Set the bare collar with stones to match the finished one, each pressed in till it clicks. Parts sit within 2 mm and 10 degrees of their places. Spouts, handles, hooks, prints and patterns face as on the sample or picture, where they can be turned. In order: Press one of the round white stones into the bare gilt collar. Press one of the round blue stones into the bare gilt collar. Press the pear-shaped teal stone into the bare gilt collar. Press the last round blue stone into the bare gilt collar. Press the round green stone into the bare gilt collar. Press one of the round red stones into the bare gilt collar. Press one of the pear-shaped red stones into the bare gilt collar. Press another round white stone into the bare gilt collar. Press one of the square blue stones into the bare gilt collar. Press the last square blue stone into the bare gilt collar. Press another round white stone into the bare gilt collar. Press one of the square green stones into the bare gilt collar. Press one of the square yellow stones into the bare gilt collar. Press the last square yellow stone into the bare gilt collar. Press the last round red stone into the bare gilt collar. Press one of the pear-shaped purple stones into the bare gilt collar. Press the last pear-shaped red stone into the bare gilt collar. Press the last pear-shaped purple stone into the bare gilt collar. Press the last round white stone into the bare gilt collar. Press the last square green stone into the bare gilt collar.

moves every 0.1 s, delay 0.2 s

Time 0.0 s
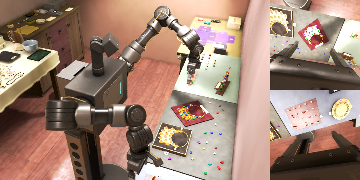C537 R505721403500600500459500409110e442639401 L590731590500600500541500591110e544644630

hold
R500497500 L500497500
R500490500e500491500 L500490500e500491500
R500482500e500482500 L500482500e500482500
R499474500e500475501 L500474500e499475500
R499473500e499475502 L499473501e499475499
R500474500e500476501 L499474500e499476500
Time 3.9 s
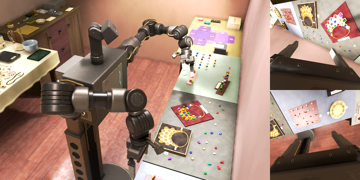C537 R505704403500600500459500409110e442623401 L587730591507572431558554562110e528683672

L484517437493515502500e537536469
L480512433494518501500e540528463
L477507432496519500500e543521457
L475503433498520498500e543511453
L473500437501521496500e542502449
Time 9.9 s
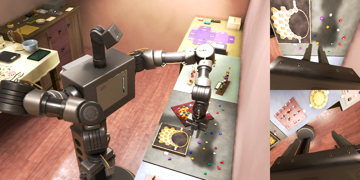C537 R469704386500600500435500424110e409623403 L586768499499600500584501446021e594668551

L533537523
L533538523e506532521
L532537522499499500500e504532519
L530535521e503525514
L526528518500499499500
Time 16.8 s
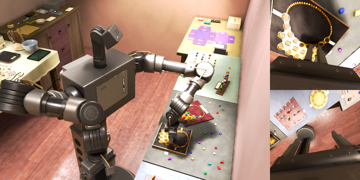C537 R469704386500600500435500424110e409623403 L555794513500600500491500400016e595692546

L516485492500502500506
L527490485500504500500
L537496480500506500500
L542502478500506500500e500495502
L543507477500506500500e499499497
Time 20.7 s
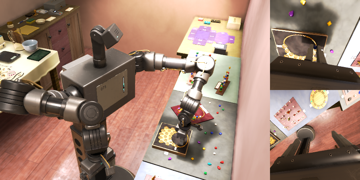C537 R469704387500600500435500424110e409623403 L567786504501600500452500412013e595683547

L487511506
L496509503
L500505501
L500502500
hold
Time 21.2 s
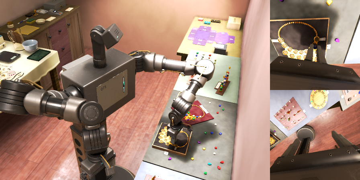C537 R470704386500600500435500424110e409623403 L558790508500600500442500419013e594686543

hold
hold
L500503500
L500507501
L500509501
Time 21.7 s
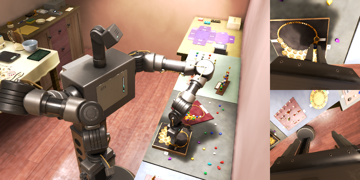C537 R469704386500600500435500424110e409623403 L558791508500600500442500419013e594687543

L500508500
L500507499
L500507500
L500508500
L500510500
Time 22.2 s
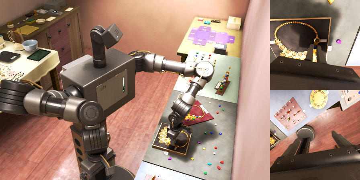C537 R469704386500600500435500424110e409623403 L558794508500600500442500419013e594689543

hold
hold
hold
L500504500
L500500500
L500499500
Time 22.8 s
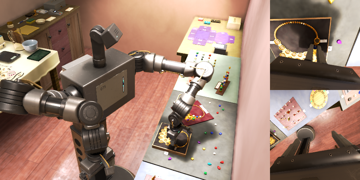C537 R469704387500600500435500424110e409623403 L558794508500600500442500419013e594690543

L500499500500500500510
L500499500500500500503
hold
hold
hold
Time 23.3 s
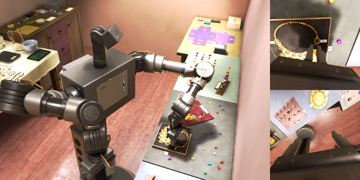C537 R469704386500600500434500424110e409623403 L558794508500600500442500419019e594690543

hold
hold
hold
L499494500
L501488499
L510486493500497500500
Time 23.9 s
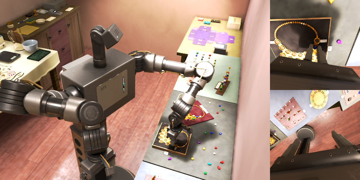C537 R469704386500600500435500424110e409623403 L558794508500600500442500419016e594690543

L521490487501494501507e501488504
L535497478501491502500e500490501
L544502472501489502500e499498498
L549506469501488502500e498503493
L550509469501487502500
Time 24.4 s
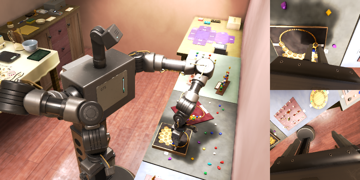C537 R469704386500600500435500424110e409623403 L565789503499600501448500415023e595685544

L550509467501487502500
L548511469501488502500
L547511469500488501500
L545511471500488501500
L537510476500489501500
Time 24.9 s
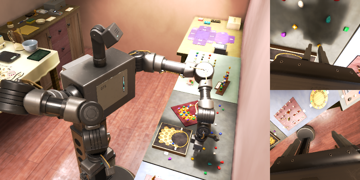C537 R469704386500600500435500424110e409622402 L590793488494600502467500406023e593689537

L527509482501492501500
L515506490
hold
hold
hold
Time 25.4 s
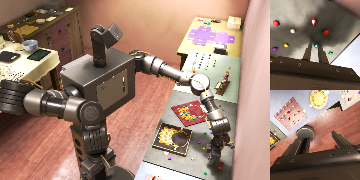C537 R470704386500600500435500424110e409622402 L607798477491600502482500402023e586697523

hold
hold
L499505499499500500500
L498509498
L498509499
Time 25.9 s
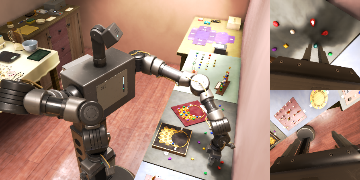C537 R470704386500600500435500424110e409622402 L607798477491600502482500402023e586697523

hold
L500501500
hold
L500500500500500500478
L500500500
hold
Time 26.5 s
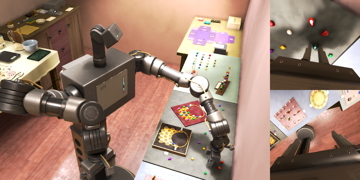C537 R469704386500600500435500424110e409622402 L606801477491600501482499402023e585699523

hold
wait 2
L500493501
L498485502
L491481508
L481484516
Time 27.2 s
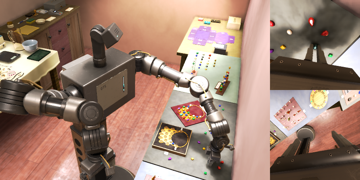C537 R469704386500600500435500424110e409622402 L606800477491600501482500402014e585699523

L469486527e518480536
L459487534
L454490539
L453491539
L453493539
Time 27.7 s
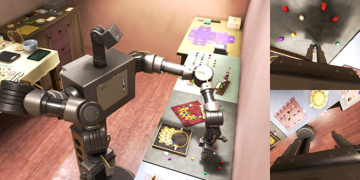C537 R470704386500600500434500424110e409623403 L595792486492600501482499402014e593690537

L452493539501500501500e506495526
L452494539e505496521
L452495540e504499518
L453497540e503504513
L453498540e502505508
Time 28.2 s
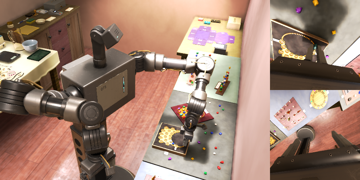C537 R470704386500600500434500424110e409623403 L571788505492600501482499402014e597687552

L454499539e500508502
L457501536e498510495
L465504529
L474506521
L486507512
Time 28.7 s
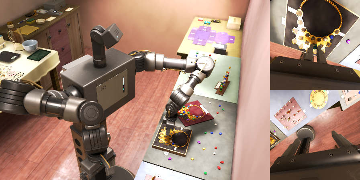C537 R469704386500600500435500424110e409623403 L549787524492600501482499402014e597690556

L495507504
L500505501
hold
hold
hold
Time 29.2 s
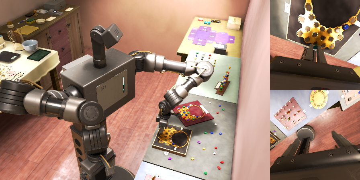C537 R470704386500600500435500424110e409623403 L541791529491600501482500402014e597695553

L501503500
L501506500500499500500
L501508500
L500508500
L500507500
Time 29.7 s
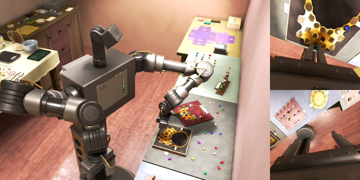C537 R469704386500600500435500424110e409623403 L542792529491600501483500402014e597696554

L500507500
L500508500
L500509500
hold
hold
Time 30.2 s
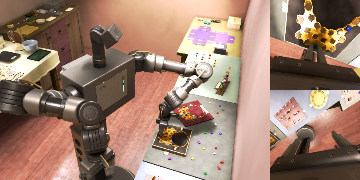C537 R469704386500600500435500424110e409623403 L542794529491600501483500402014e596698555

L500504500
L500500500
hold
L500499500500500500510
L500499500500500500503
hold
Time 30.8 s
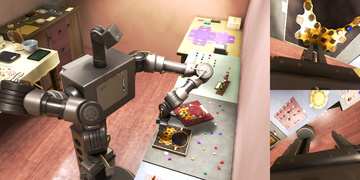C537 R470704386500600500435500424110e409623403 L542794529491600501483500402014e596699555

hold
hold
hold
hold
L500494500
L501488500500499500500
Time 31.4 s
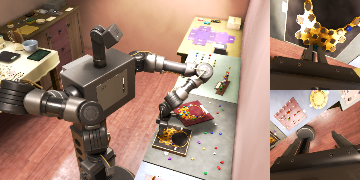C537 R470704386500600500435500424110e409623403 L542794529491600501483500402017e596698555

L510487504500493500500
L521490510500485500505
L535493519500475500500
L543496526500467501500e501485575
L546499532500462501500e494489581
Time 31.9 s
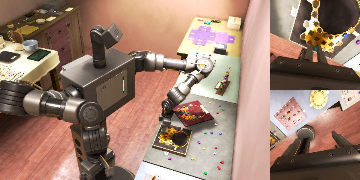C537 R469704386500600501434501424110e409623403 L547789531491600500496500400019e598694561

L544500534500460501500e486500582
L544501533500460500500e481506577
L547501532500459500500e478503567
L548502531500460500500e479497553
L549503531500459500500
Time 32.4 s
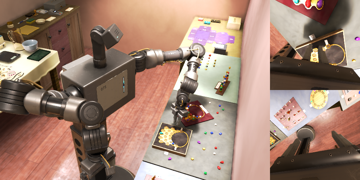C537 R470704386500600500435500424110e409623403 L569789547492599494558500419022e593691600

L548503530500460500500
L549503531500460500500
L549503531500460500500
L549503531500460499500
L549503530499460499500
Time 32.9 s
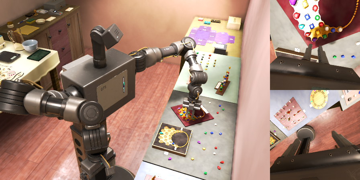C537 R470704386500600500435500424110e409623403 L594790563497599489597501476022e583691621

L549504532499459499500
L549505532500460499500
L550505532500460499500
L549505531500460499500e507499492
L548504531500460499500
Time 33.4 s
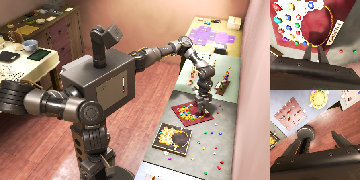C537 R469704386500600500435500424110e409623403 L618792579505599489590500544022e579692627

L549505531500460499500
L548506532500460499500
L547507531500460499500
L543507529500462499500
L535508523500470499500
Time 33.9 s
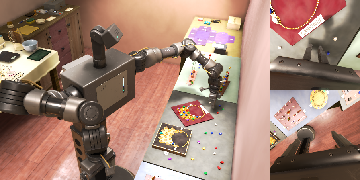C537 R469704386500600500435500424110e409623403 L642795596512599494541501591022e583693620

L526508517501478499500
L515506509501488499500
hold
hold
L499499500500500500500
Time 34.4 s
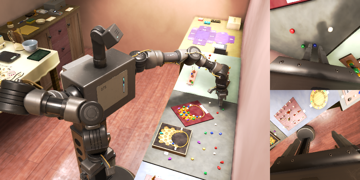C537 R470704386500600500435500424110e409623403 L655798605514599499502500600022e589700607

hold
L500500500
hold
L500503499
L501507499
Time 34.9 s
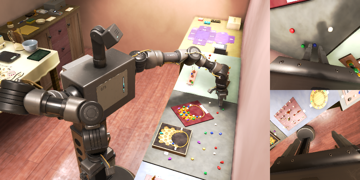C537 R470704386500600500435500424110e409623403 L655798605514599499502500600022e590700607

L501509499500501500500
L501507500
hold
hold
hold
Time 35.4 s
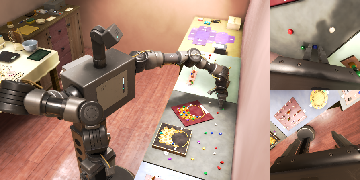C537 R470704386500600500435500424110e409623403 L655801605514599499503500600022e590702605

L500499500501500500479
hold
L500500500500500500500
hold
hold
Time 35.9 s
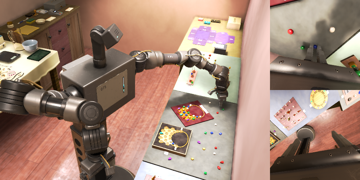C537 R469704386500600500435500424110e409623403 L655801604514599500503500600013e590702605

hold
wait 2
L500493500
L498486499
L492483493500505500500
L483486486500511500500
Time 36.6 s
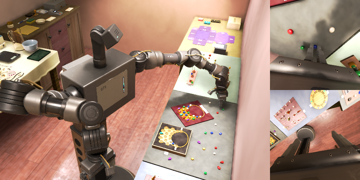C537 R470704386500600500434500424110e409623403 L655800605514599500503500600013e590702605

L472489478500516500500e489482527
L464491473500519500500
L460492469499521501500
L460494468499521501500
L460494467500521501500
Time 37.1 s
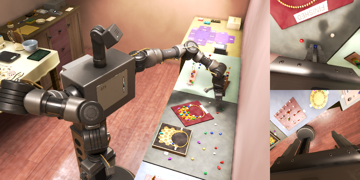C537 R470704386500600500434500424110e409623403 L646794597514599498522499598013e585694616

L459495467500522500500
L459495467500521500500
L458495467499521501500
L458496468500521501500
L459497468500521501500e503496498
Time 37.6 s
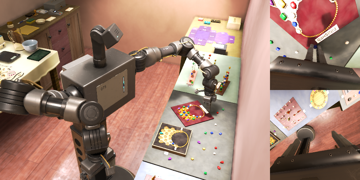C537 R470704386500600500435500424110e409623403 L626791580512599493555499583013e581692624

L459497467500521501500
L459496468499521501500
L459497468500522501500
L459497468500522500500
L459498468500521500500
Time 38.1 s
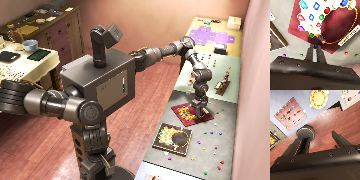C537 R470704386500600500435500424110e409623403 L606789564508599489581500559013e582691623

L459498468499521500500
L458499468500521501500e516500470
L459499469500521501500e517499466
L460500470500521501500e516500460
L463501472500521500500
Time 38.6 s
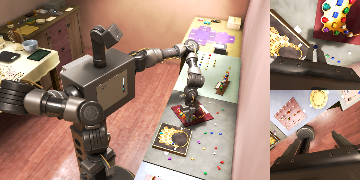C537 R469704386500600500435500424110e409623403 L586788548504599486597500525013e588692612

L470503476500518500500
L477505483500514500500
L487506491499509501500
L495506497
L500504500
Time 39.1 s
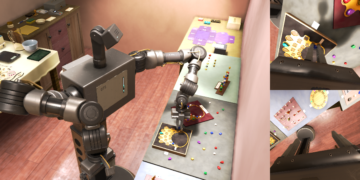C537 R469704386500600500435500424110e409623403 L569789535500599486600500493013e595693594

hold
hold
hold
L500504500
L501507500
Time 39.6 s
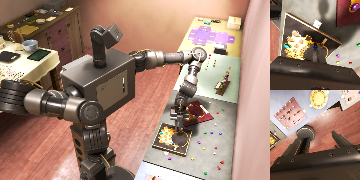C537 R470704387500600500435500424110e409623403 L568790534498599486599500490013e595695593

L501509500
L501508500
L500507499
L500506499
L500508499
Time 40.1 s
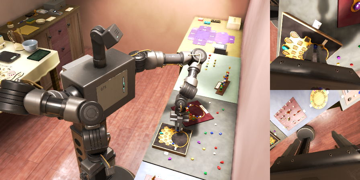C537 R470704386500600500435500424110e409623403 L568793534498599486599500490013e595697593

L500510499
L500510499
hold
hold
L500504500
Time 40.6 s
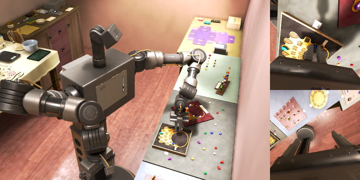C537 R469704387500600500435500424110e409623403 L568794534499599486599500490013e595697593

L500501500
L500500500
L500500500500500500510
L500500500500500500503
hold
hold
